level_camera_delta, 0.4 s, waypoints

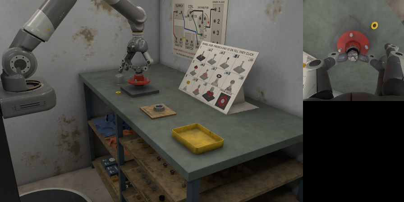R -75 361 1472, 0 100 0, -89 0 46, 26, tips 0 -27 158, 30 98 175, 0 22 160, -30 95 176. Base. Camera 484, 0 35 94, 100 1 0

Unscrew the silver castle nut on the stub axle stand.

R501500501500596500516t500492500i500518489m500508500r500520489
